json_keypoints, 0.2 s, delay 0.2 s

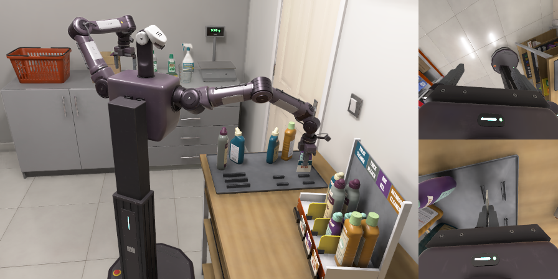R 323 -731 95, 1 0 -100, -91 -42 0, 3. L 415 358 413, 0 0 -100, 0 -100 0, 110. Base. Camera -1231 -803 959, 83 32 -45, 37 -93 3
{"right": {"points": [321.9, -730.5, 215.3, 332.9, -726.2, 95.4, 312.3, -735.5, 95.2]}, "left": {"points": [414.9, 358.0, 533.0, 414.7, 292.9, 413.0, 414.7, 422.9, 412.9]}, "base": [0.0, 0.0, 0.000]}

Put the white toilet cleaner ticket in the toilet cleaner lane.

{"right": {"points": [264.8, -720.9, 220.0, 275.3, -719.7, 100.0, 255.4, -722.5, 99.9]}, "left": {"points": [414.4, 356.8, 533.4, 414.2, 291.8, 413.4, 414.2, 421.8, 413.4]}, "base": [-0.1, -0.1, 0.000]}
